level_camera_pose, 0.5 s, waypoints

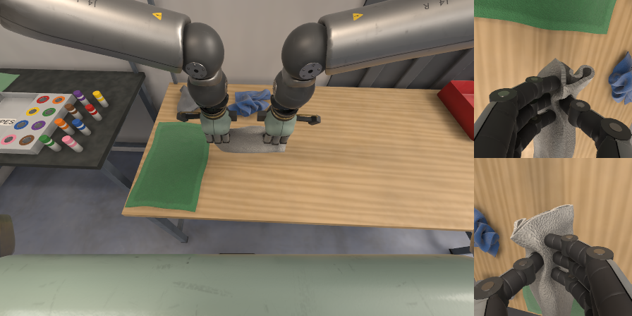R 110 459 377, 1 96 29, -4 29 -96, 8, tips 0 -19 145, 23 0 145, 0 7 146, -23 3 147. L -52 461 382, 2 96 29, 4 -29 96, 6, tips 0 16 145, 23 -2 145, 0 -7 147, -23 -2 146. Base. Head 0 57. Camera 1499, 0 84 54, 100 0 0
R527615344501596529496529404008t500500500i500500500m500500500r500500500 L487615345502596529504471596006t500500500i500500500m500500500r500500500 B500500500 E500500

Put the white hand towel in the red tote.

R528615344501596529496530405000t500512496i500496498m500493498r500493497 L487615345502596529504471596000t500488495i500502499m500509496r500503498
